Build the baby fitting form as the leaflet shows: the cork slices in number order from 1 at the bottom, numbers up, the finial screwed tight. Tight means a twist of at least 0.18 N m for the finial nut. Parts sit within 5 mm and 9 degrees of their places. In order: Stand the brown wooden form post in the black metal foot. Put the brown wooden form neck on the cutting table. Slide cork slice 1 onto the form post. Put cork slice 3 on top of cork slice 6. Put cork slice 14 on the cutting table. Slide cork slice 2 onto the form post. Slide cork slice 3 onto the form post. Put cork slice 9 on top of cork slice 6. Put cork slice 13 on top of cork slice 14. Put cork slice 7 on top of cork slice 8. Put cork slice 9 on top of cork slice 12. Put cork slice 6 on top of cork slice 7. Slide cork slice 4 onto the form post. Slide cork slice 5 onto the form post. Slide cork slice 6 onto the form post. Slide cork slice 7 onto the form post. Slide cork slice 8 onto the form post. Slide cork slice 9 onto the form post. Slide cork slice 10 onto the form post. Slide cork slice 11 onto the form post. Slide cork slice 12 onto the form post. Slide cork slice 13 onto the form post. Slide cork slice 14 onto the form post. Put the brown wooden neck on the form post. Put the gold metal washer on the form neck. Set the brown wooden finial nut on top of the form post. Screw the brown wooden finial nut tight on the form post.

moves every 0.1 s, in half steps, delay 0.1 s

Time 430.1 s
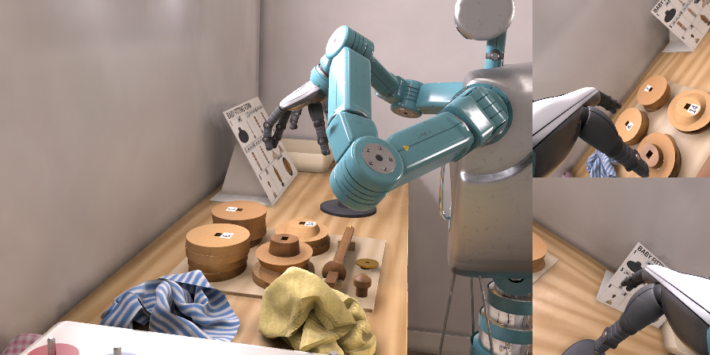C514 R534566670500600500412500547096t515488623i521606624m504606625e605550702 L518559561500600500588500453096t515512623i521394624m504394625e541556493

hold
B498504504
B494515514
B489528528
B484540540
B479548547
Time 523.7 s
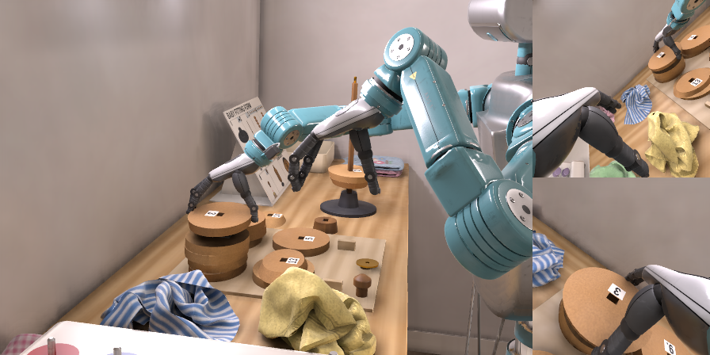C514 R481596568492598483402496520096t516478617i522616618m504611621e564552618 L529559485500600500598500478096t515512623i521394624m504394625e569557426

R547440571500492500500
R553444578501492498500
R555444579501492498500t498508503m501493502
R555444579501492498500
R555442579499492497500i498480507e552474580
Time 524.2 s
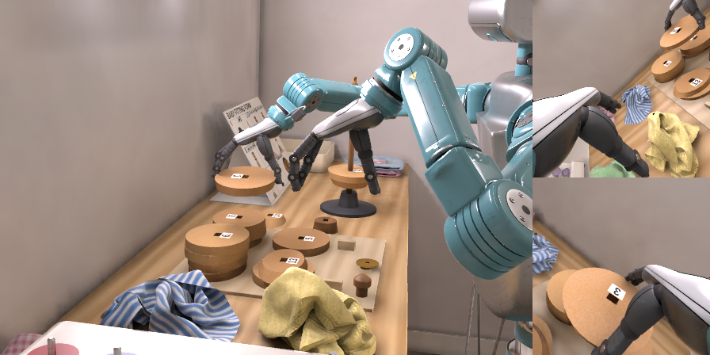C514 R494580586493598483401495513096t515478617i522616618m504611621e572545641 L529559485500600500597500478096t515512623i521394624m504394625e569557426

R555444579499492497500e555472573
R555444579500492500500e560476568
R553444578500490500500e559478559
R553444578501490498500
R555444579499492497500
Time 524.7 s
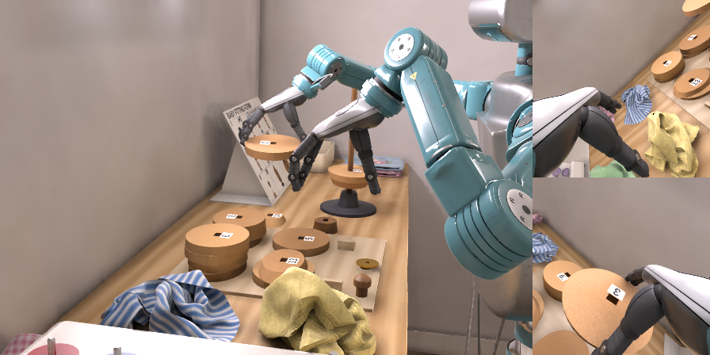C514 R508565607494598482400495505096t515477617i522616619m504611622e587539660 L529559485500600500597500478096t515512623i521394624m504394625e569557426

R555444579499492497500
R554442581501492498500
R553442578501492498500
R553444578500492500500
R553444578500492500500
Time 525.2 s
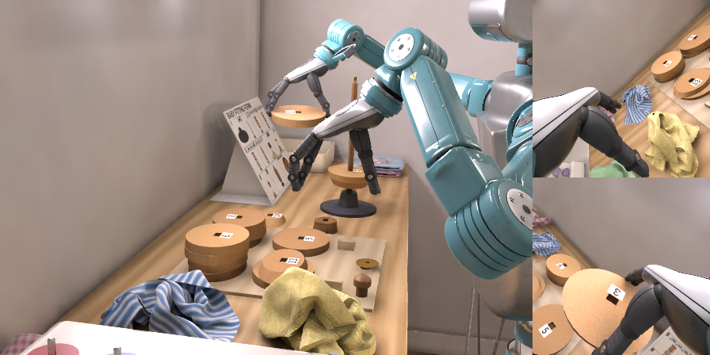C514 R523550628496598482400496498096t515477617i522616619m504611622e604535671 L529559485500600500598500478096t515512623i521394624m504394625e569557426

R553444578499492497500t500508503
R554444576499492497500e550480516
R554444576500492500500e543482512
R555444579500492500500e534488508
R553448578501492498500e528488506
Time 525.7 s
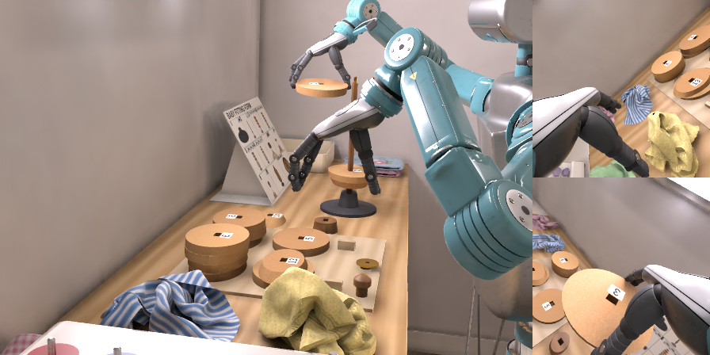C514 R537535649497598481401496491096t516477617i522615619m504610622e618531676 L529559485500600500598500478096t515512623i521394624m504394625e569557426

R555454579501494498500
R559466583500496500500
R560480588
R561492590
R559500585501500498500
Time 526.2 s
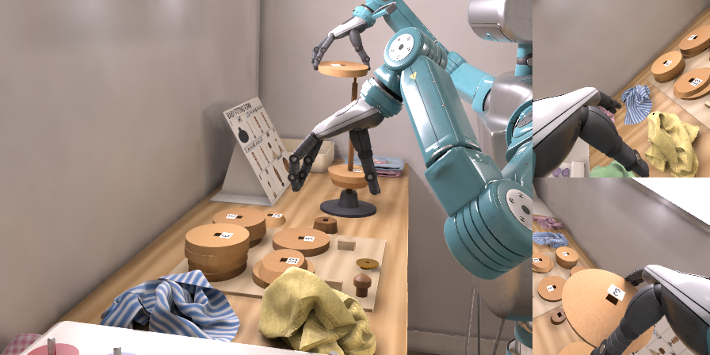C514 R552526671498598481401495486096t516477617i522615619m504610622e626530678 L529559485500600500597500478096t515512623i521394624m504394625e569557426

R551504573
R536504551
R517502525
hold
hold
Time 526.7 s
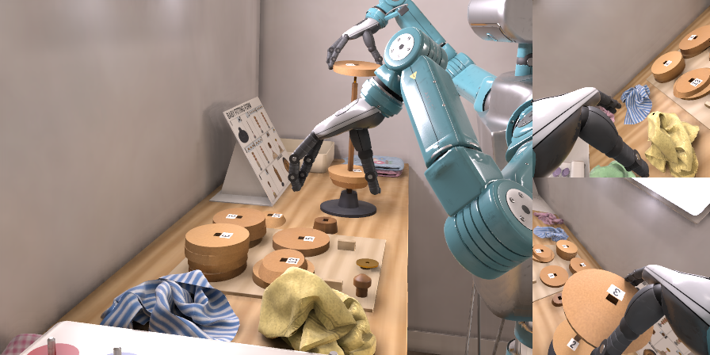C514 R562527685499598481401496486096t516477617i522615619m504610622e632530679 L529559485500600500598500478096t515512623i521394624m504394625e569557426

hold
R498504499497500501500
R497508501491498500500
R497512501489498500500
R497512501489500500500
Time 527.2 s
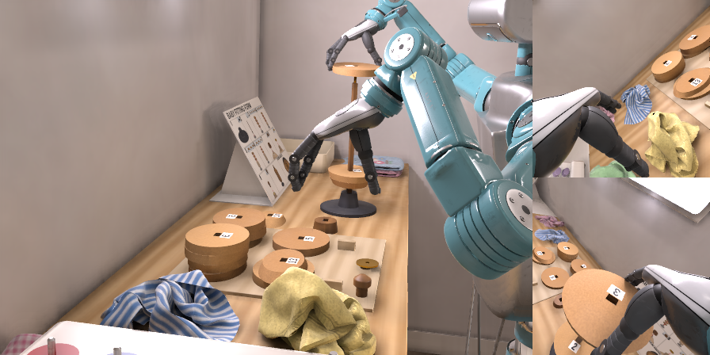C514 R562528685499597477401496486096t516477617i522615619m504610622e632531679 L529559485500600500598500478096t515512623i521394624m504394625e569557426

R499512502491500500500t498509503i498480506m501493502
R499510502
R500508500
R500508500498500499500
R500508500
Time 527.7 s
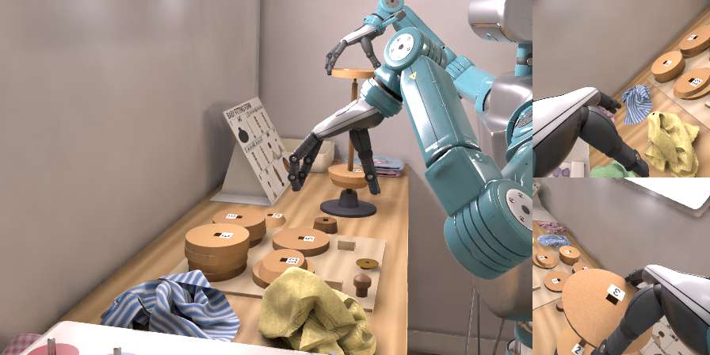C514 R562531685499596473401495486096t516477617i521615619m504610623e633532679 L529559485500600500598500478096t515512623i521394624m504394625e569557426

R500508500
R500506500
R500504500
hold
hold
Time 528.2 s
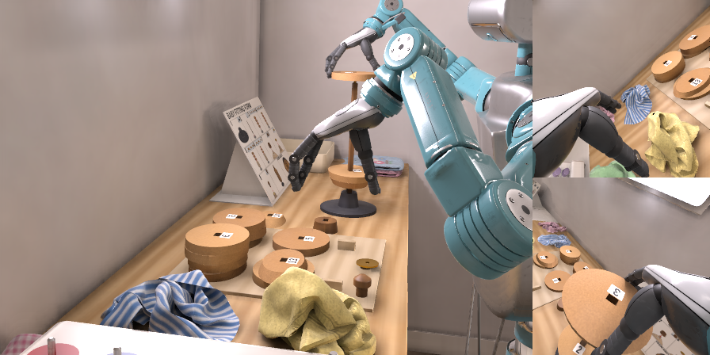C514 R562532685499596472401495485096t516477617i521615619m504610623e634533679 L529559485500600500598500478096t515512623i521394624m504394625e569557426

R500510500
R500522500
R500528500
R500532500
R500552500
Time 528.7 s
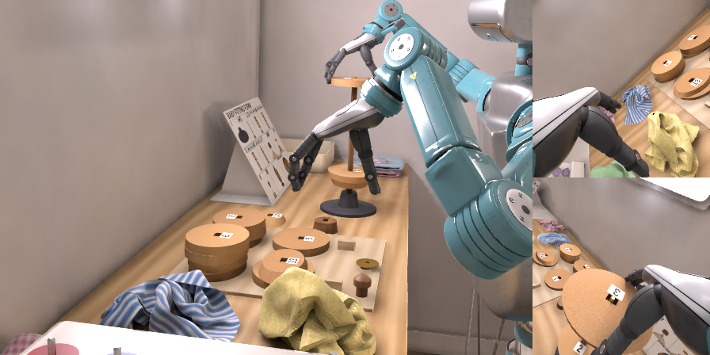C514 R561537685499596472401495485096t516477617i521615619m504610623e636534679 L529559485500600500598500478096t515512623i521394624m504394625e569557426

R500572500
R502584501
R502588501i498479506
R500588500
R500588500
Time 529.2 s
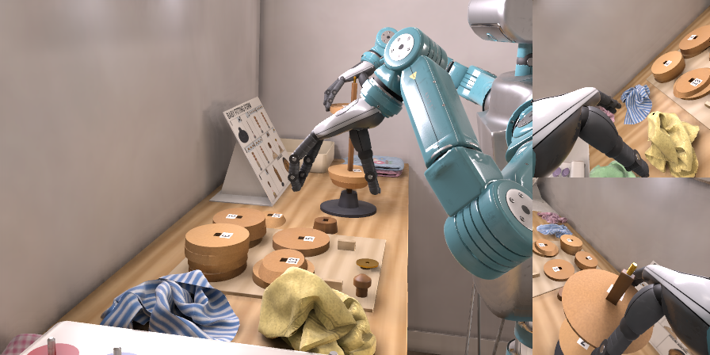C514 R561557685499596472401495485096t516477617i521615619m504610623e646538679 L529559485500600500598500478096t515512623i521394624m504394625e569557426

R500588500
R500588500
R500590500
R501588503
R502580501
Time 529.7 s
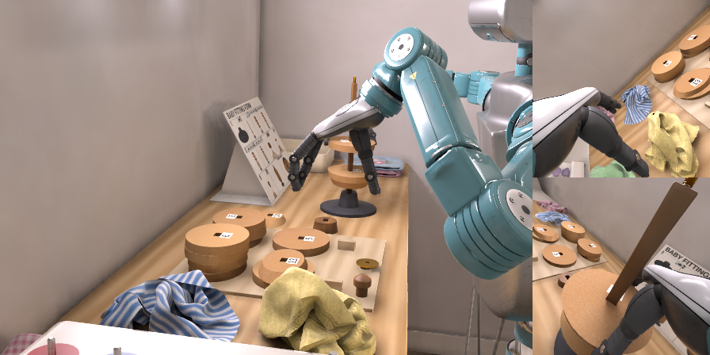C514 R561581685499596472401495485096t515477617i521615619m504610623e651539678 L529559485500600500598500478096t515512623i521394624m504394625e569557426

R500570500
R500552500
R500532500
R500516500
hold
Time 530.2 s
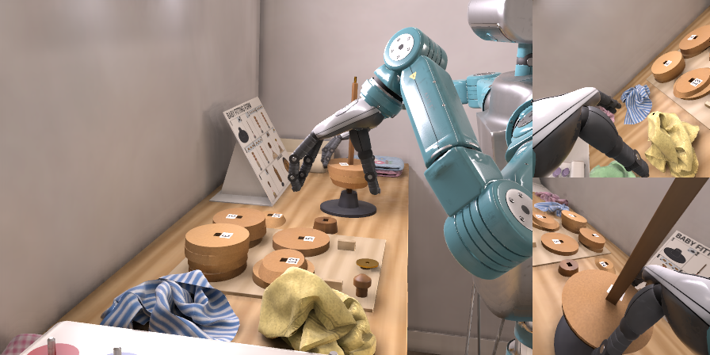C514 R561596685499596472401495486096t515477617i521615619m504610623e650540678 L529559485500600500598500478096t515512623i521394624m504394625e569557426

hold
hold
R500500500
hold
hold
hold
R500500500
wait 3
Rt500507503i498485505m501496501
R500502500t499502501i499496502m500499500
Rt499499500i500501500m500501500
Rt499499499i500501499m500501499
R498502499t503498499i500501499m500502499
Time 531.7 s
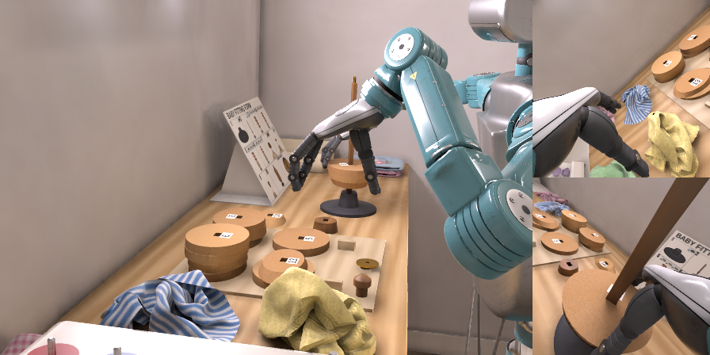C514 R561596685499596472401495486096t516476617i521617618m504612622e650540678 L529559485500600500598500478096t515512623i521394624m504394625e569557426

Rt501498498i500501498m500502498
Rt499495496i500506495m500507495
Rt499494495m500509494
Rt496496495i500503497
Rt498500499
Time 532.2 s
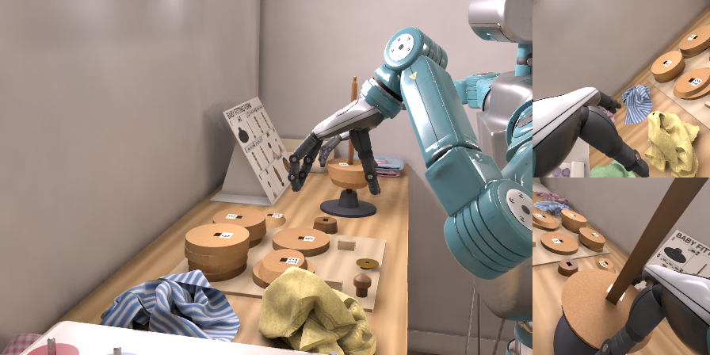C514 R561596685499596472401495486096t516469612i522623614m504620617e650540679 L529559485500600500598500478096t515512623i521394624m504394625e569557426

Rt499503502i500499501
hold
R500490500
R500460500
R500426500t500501501
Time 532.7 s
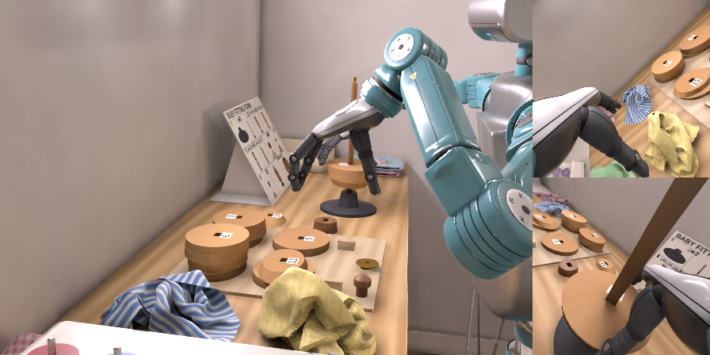C514 R561594685499596472401495485096t515471613i521622614m504622616e650540679 L529559485500600500598500478096t515512623i521394624m504394625e569557426

R502404501
R500392500
R500388500
R500388500500500500500
R500390500
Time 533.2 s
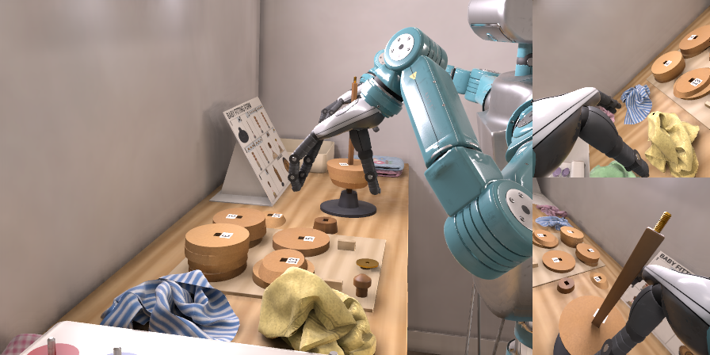C514 R561567685499596472401495486096t515472614i521622614m504622616e650538678 L529559485500600500598500478096t515512623i521394624m504394625e569557426

R500392496
R502396481
R504412462
R505448430
R498484405
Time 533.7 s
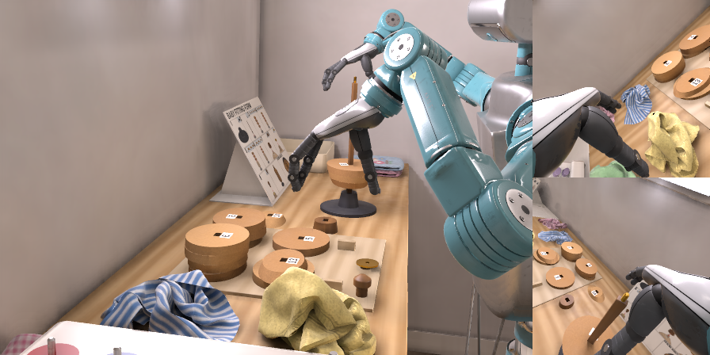C514 R562541679499596472401494486096t515472614i521622614m504622616e641537679 L529559485500600500598500478096t515512623i521394624m504394625e569557426

R481516400500502500500
R459538410500506500500
R440554428500508500500
R430562441502508501500
R425566447502508501500e453510501
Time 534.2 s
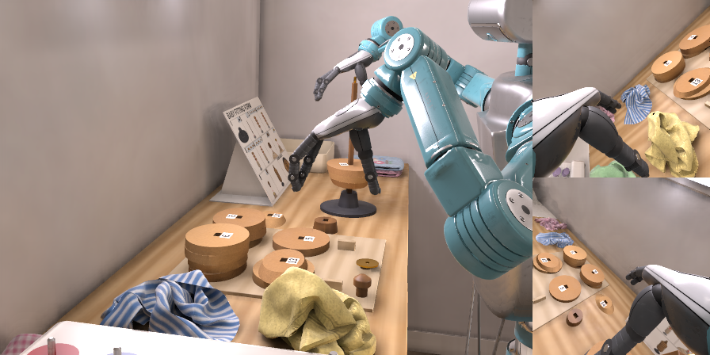C514 R553549656498596474401495490096t515472614i521622614m504622616e641538679 L529559485500600500598500478096t515512623i521394624m504394625e569557426

R425568447502508501500
R425566447502508501500
R424568449503508499500
R424566449504508502500
R424566449504508502500
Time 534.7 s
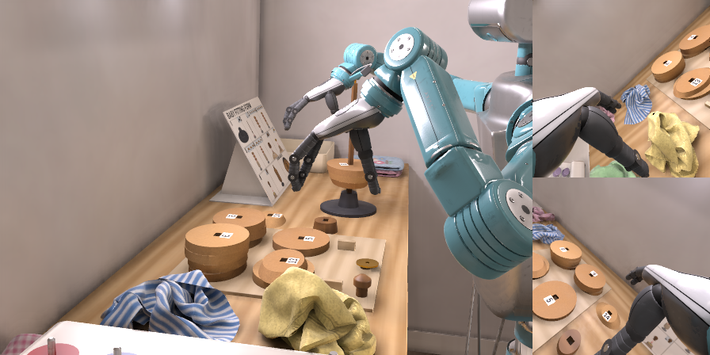C514 R533566643497597476400496498096t515472614i521622614m504622616e625542678 L529559485500600500598500478096t515512623i521394624m504394625e569557426

R426566450504510502500
R424568449503510499500
R424568449502510501500e425524467
R424568449504508502500
R424566449504508502500
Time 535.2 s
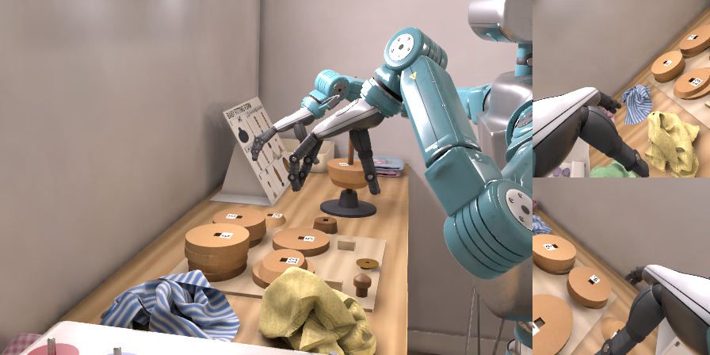C514 R513583629495598478400496506096t515472614i521622614m504622616e605549672 L529559485500600500598500478096t515512623i521394624m504394625e569557426

R424568449504510500500
R426568450504510500500
R428564451504508502500
R436558456504508502500
R449548467504506502500
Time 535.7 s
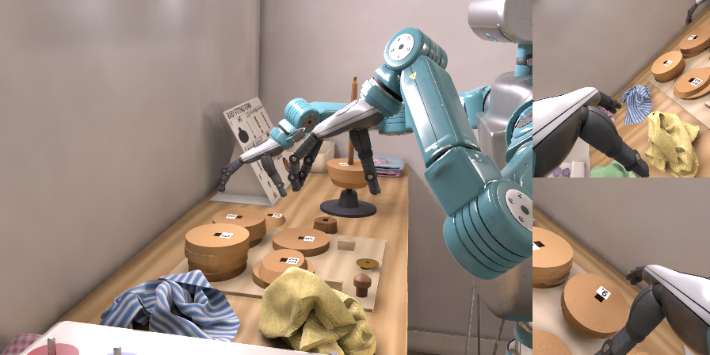C514 R493600615494598481401497513096t515472614i521622614m504622616e586557657 L529559485500600500598500478096t515512623i521394624m504394625e569557426

R471528483
hold
hold
hold
hold
hold
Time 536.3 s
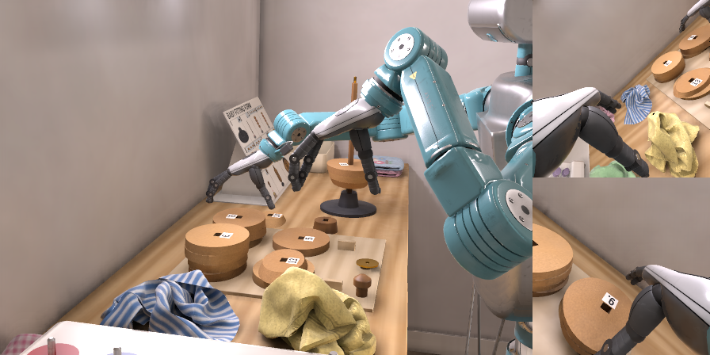C514 R488605612493598483401496515096t515472614i521622614m504622616e581560650 L529559485500600500598500478096t515512623i521394624m504394625e569557426

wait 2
R499518502
R501534503
R500542500
R500536500
R500522500
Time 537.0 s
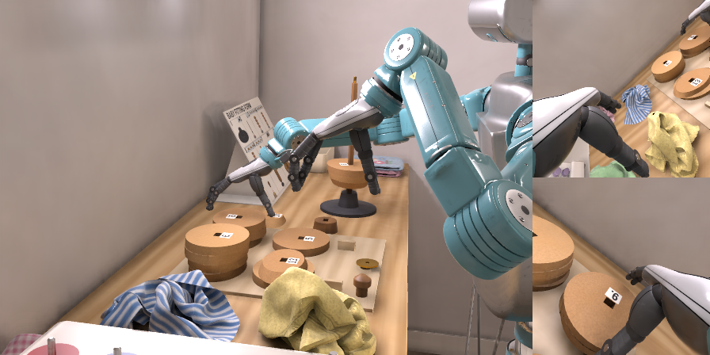C514 R488611612493598483401496515096t515472614i521622614m504622616e581563649 L529559485500600500598500478096t515512623i521394624m504394625e569557426

R500508500
hold
hold
Rt500502501i500495503m500497502
Rt500507504i500490507m500491506
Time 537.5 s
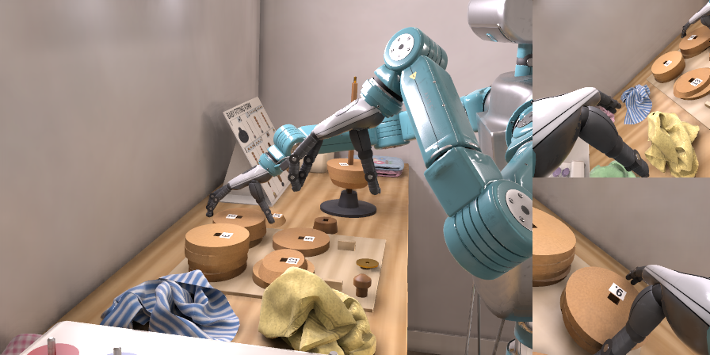C514 R488614612493598483401496515096t515472614i521622614m504622616e581564648 L529559485500600500598500478096t515512623i521394624m504394625e569557426

Rt500512507i500487509m500488508
Ri500487507m500488507
Rt501500501i500496502m500488505
Rt501501499i499491503m500500499
Rt501509502i499487504m500500498
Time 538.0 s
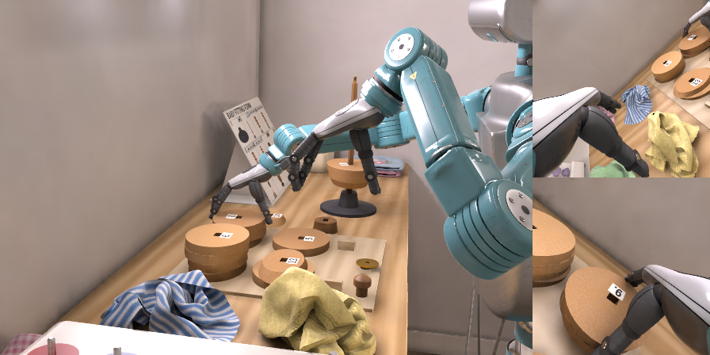C514 R488614612493598483401495515096t515476618i522613621m504608624e581564648 L529559485500600500598500478096t515512623i521394624m504394625e569557426

Rt500517505i499484505m500499498
Rm500497500
Rt500516505i499482506m500494502
Rt499515504i499480506
hold
R500502500
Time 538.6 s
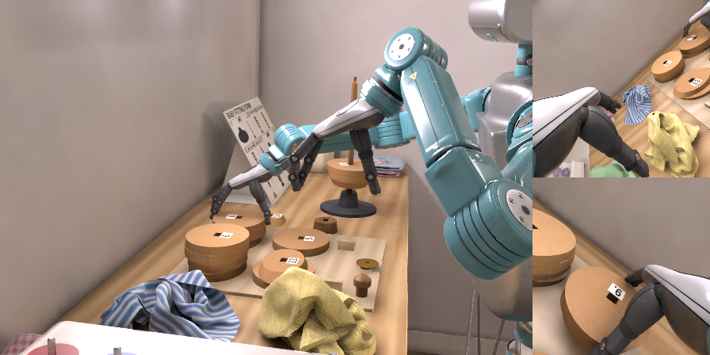C514 R488613612493598483401495515096t515481619i521613621m504608623e581564649 L529559485500600500598500478096t515512623i521394624m504394625e569557426

hold
R500500500
R500496500
R500488500e497486503
R500478500t498513503i500480506m501494501
R500456496498500499500
R503442484496498500500
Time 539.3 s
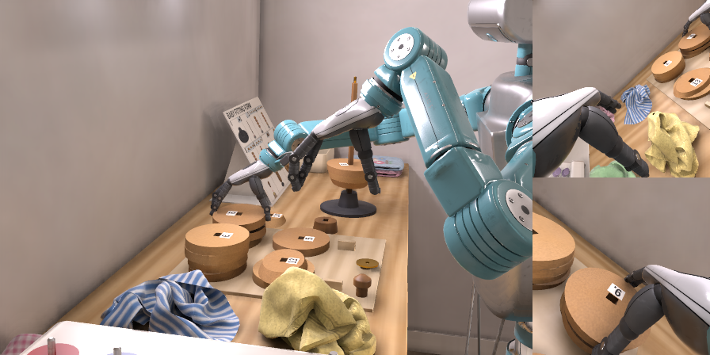C514 R488610612493598483401496515096t515481619i522613621m504608623e581562649 L529559485500600500598500478096t515512623i521394624m504394625e569557426

R508442458488494503500
R513454431481492503500
R508468414481492503500
R499476408488494503500
R489486406e466496452
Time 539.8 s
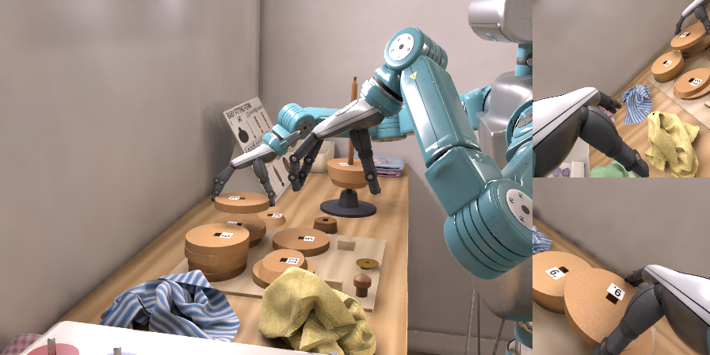C514 R490598596492595471401495510096t515481619i523613621m504608623e580560648 L529559485500600500598500478096t515512623i521394624m504394625e569557426

R480492406500504500500e457490435
R469502407510508498500e450488415
R463510411517510497500e450486397
R463514427519512497500t500513503i498480506e460484397
R469512447516510498500e472486411
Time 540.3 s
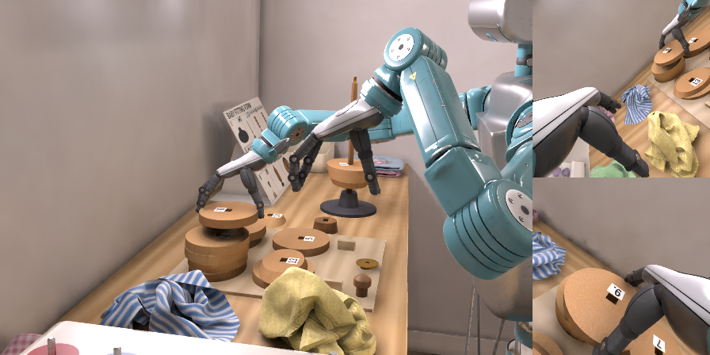C514 R483598572493597477401496515096t515481619i523613621m504608623e568558629 L529559485500600500598500478096t515512623i521394624m504394625e569557426

R482508472509506500500e486492448
R493504490
hold
hold
R499512502497500503500
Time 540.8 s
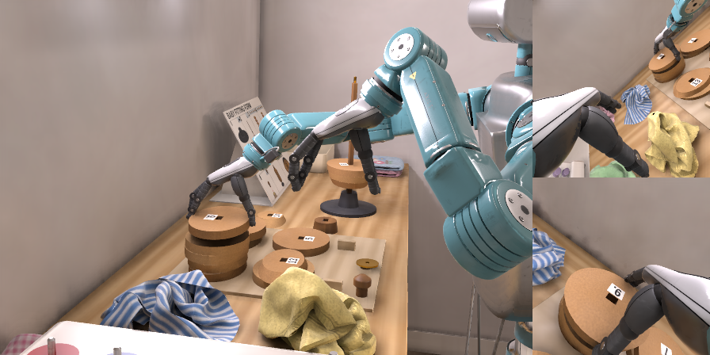C514 R479600567493598483402496519096t515481619i522613621m504608623e565555616 L529559485500600500598500478096t515512623i521394624m504394625e569557426

R499524502492500503500
R501526503
R500518500
hold
hold
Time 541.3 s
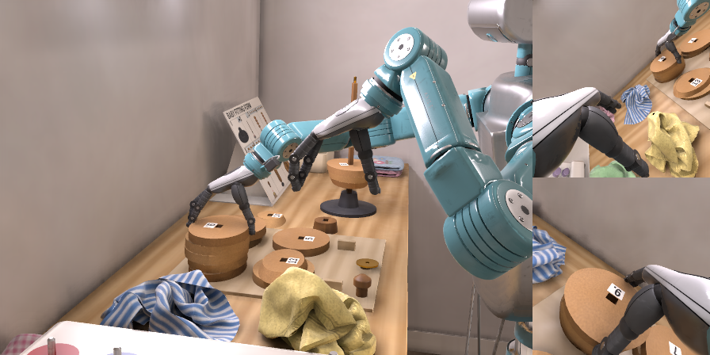C514 R479604567491598480402495519096t515481619i522613621m504608623e566559618 L529559485500600500598500478096t515512623i521394624m504394625e569557426

hold
R500502500t500507502i499490504m500497501
Rt499500500i500499500m500500501
Rt500499499i500501499m500501499
Rt500498498i500501499m500501498
Rt500498499i500501499m500502498
Rt499497499i500502499m500503498
Rt499495497i499506495m500507496
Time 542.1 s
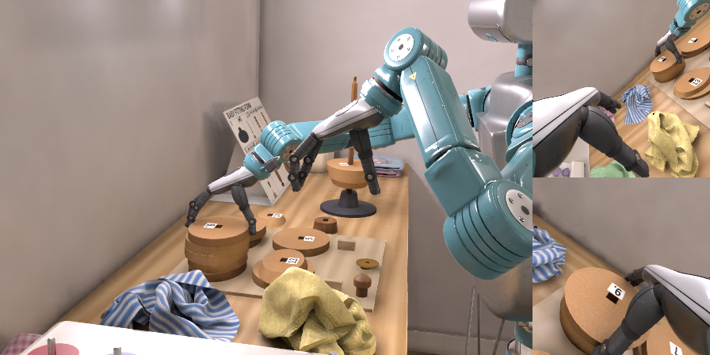C514 R479605567491598480402495519096t515478618i522615619m504611622e566559618 L529559485500600500598500478096t515512623i521394624m504394625e569557426

Rt500496497i499504496m500507496
Rt498499499i499502498
Rt501500500
R500498500m500501500
Ri500499500
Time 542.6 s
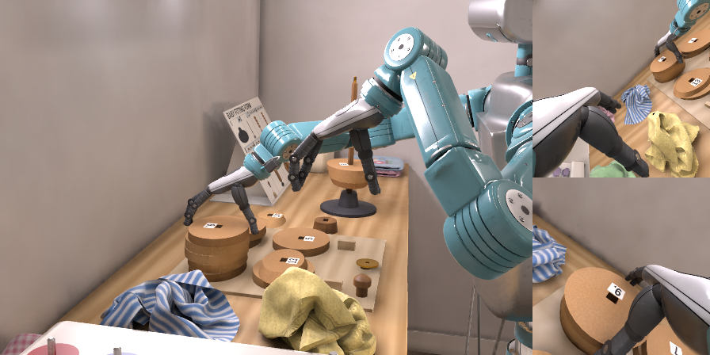C514 R479605567491598480402495519096t514475616i521619616m504618617e566559618 L529559485500600500598500478096t515512623i521394624m504394625e569557426

R501480498i500499500
R503452497498500499500
R521440487496498500500
R547448468493494501500
R570466455491492500500e509498535
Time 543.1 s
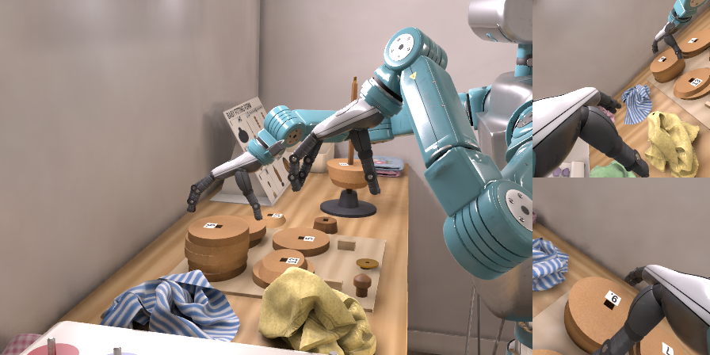C514 R482595564491597477402495518096t515475616i521618616m504619618e565556619 L529559485500600500598500478096t515512623i521394624m504394625e569557426

R583482451489494500500e510506531
R589496456492500499500e511514525
R592512464495506496500e509520515
R583524476499510493500
R567530488503514493500
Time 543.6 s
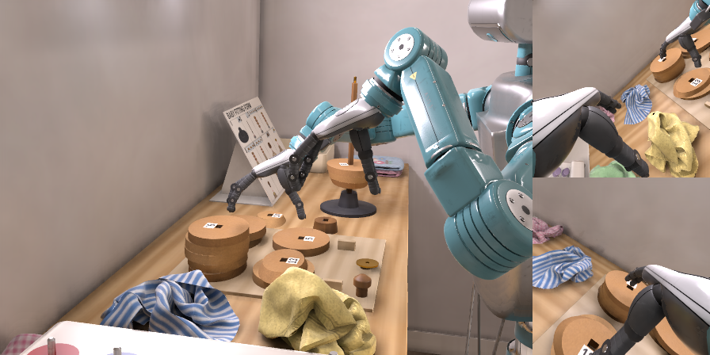C514 R505593553491595471402497518096t515475616i521618616m504619618e568558627 L529559485500600500598500478096t515512623i521394624m504394625e569557426

R545526496503512493500
R521514496
hold
hold
hold
Rt500501500i500500501m500499500
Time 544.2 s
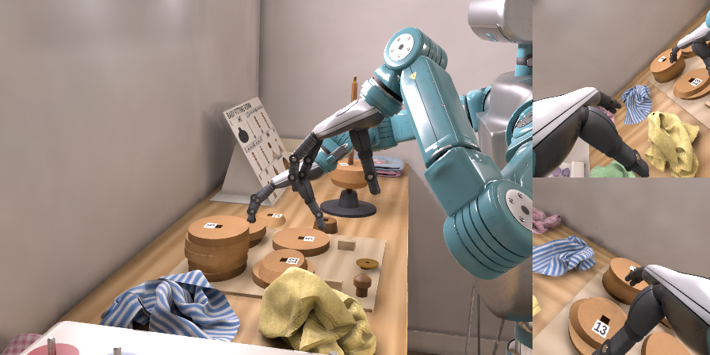C514 R513597552493596473403500524096t515475616i521618616m504619618e569562626 L529559485500600500598500478096t515512623i521394624m504394625e569557426

Rt500503502i498497503m500483503
Rt500507505i496492506m500447492
Rt502511506i495489506m501432471
Rt501511506i496489505m502445456
Rt500507503m502474468
Rm501493485
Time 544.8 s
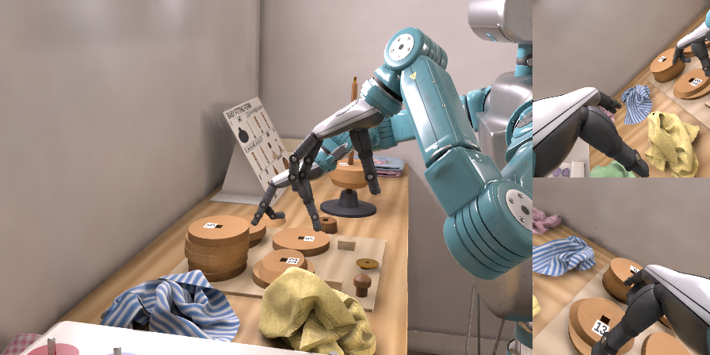C514 R513597552493596473403500524080t516484622i517608623m505551594e569562626 L529559485500600500598500478096t515512623i521394624m504394625e569557426

Rm501498493
hold
R500514500t500502501i500498501
R500538500t500508502i500493502m500500497
R499558502t500502501i500498501m500500499
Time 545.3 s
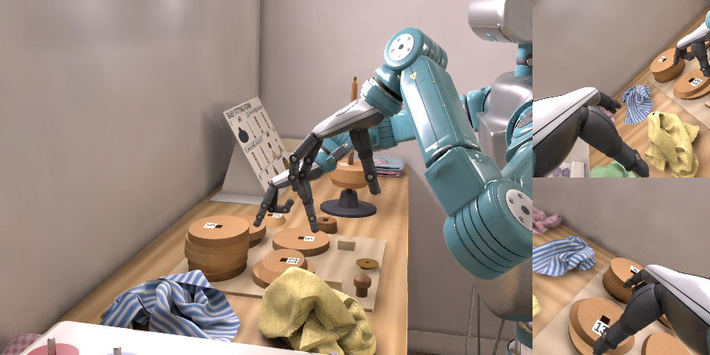C514 R513598552493596473403500524072t516488623i516605624m506544575e569562626 L529559485500600500598500478096t515512623i521394624m504394625e569557426

R499564502e510526498
R500564500500502500500m500500501e510524498
R500560500
R502546501
R500522500
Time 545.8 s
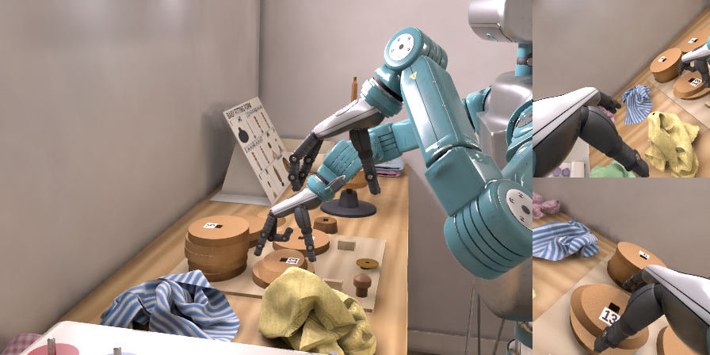C514 R513614552493596473403500525068t516490624i516603625m506544574e572570626 L529559485500600500598500478096t515512623i521394624m504394625e569557426

R500504500
hold
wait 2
Rt499505501i499496501
Rt499511501i499490501
Rt500514501i500487501
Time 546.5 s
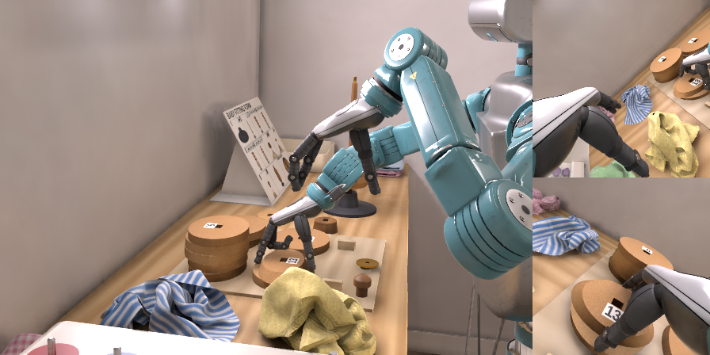C514 R513617552493596473403500525065t515492624i515601625m506544574e572571626 L529559485500600500598500478096t515512623i521394624m504394625e569557426

Rt500511500i500489500
Rt500504501i500496501
Rt500516503i500485503m500500497
Rt501528502i502473502
R500502500t501531501i502470501m500500497
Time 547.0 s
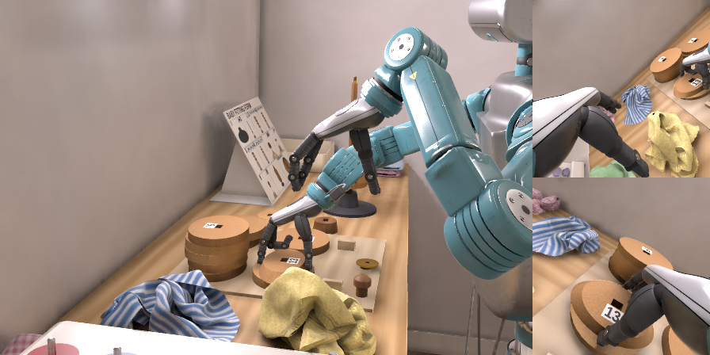C514 R513616552493596473403500525057t515497625i515595626m506544573e572571626 L529559485500600500598500478096t515512623i521394624m504394625e569557426

Rm500500497
Rm500500497
Rm500500497
Rm500500497
hold
Rm500500497
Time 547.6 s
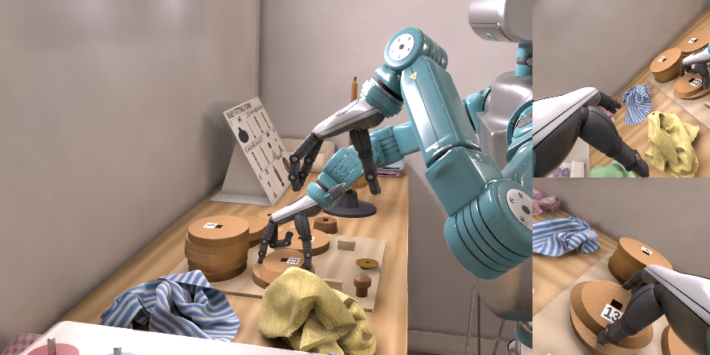C514 R513616552493596473403500525056t515498625i515594626m506544567e572571626 L529559485500600500598500478096t515512623i521394624m504394625e569557426

R500502500
R500498500m500500497
R500492500
R500488500
R500484500m500501499
R498486499
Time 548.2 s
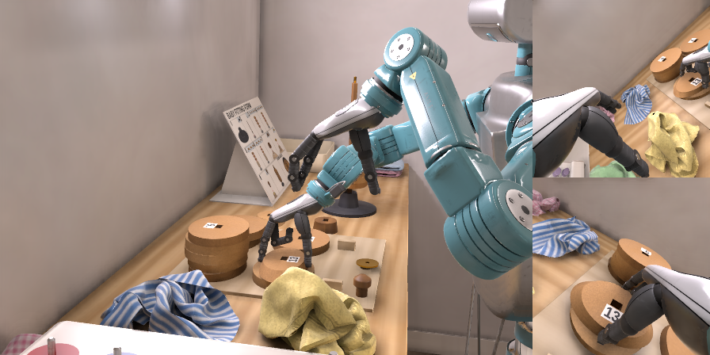C514 R513615553493596473403500525055t515499625i515594626m506544564e572571626 L529559485500600500598500478096t515512623i521394624m504394625e569557426

R498488499
R501490498
hold
hold
hold
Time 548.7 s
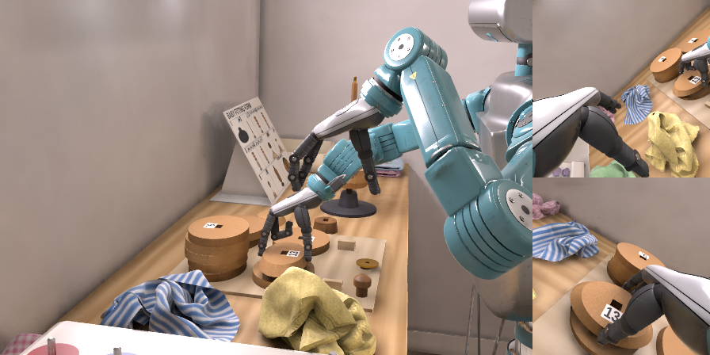C514 R513612552493596473403500525056t515499625i515594627m506545563e571569626 L529559485500600500598500478096t515512623i521394624m504394625e569557426

R500486500
R501470503
R502448510500498500500
R506436522499496502500e498466530
R514450557496494505500t503528500i501472500e518474567
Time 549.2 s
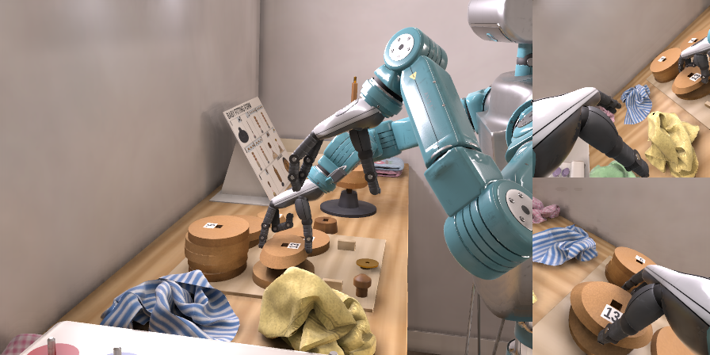C514 R513606553493596473403500524055t515499625i515594627m506545563e571567627 L529559485500600500598500478096t515512623i521394624m504394625e569557426

R523472591491492505500e545492601
R527490608491490505500e566500612
R524494609491490505500e577496607
R522496608493490506500e582490596
R517498610494492504500e586486586
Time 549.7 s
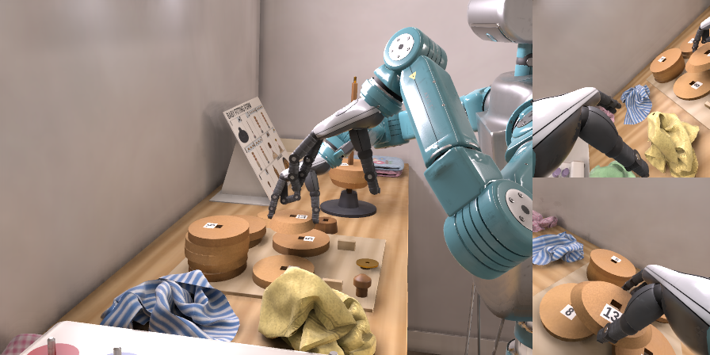C514 R518598575491594467402497517055t516500626i515594627m506545563e583563651 L529559485500600500597500478096t515512623i521394624m504394625e569557426

R512504610495494502500t500528500e584484572
R508506611497494503500e580480562
R504510609497496501500e572480549
R497512610e563480536
R489516609500502500500e548482526
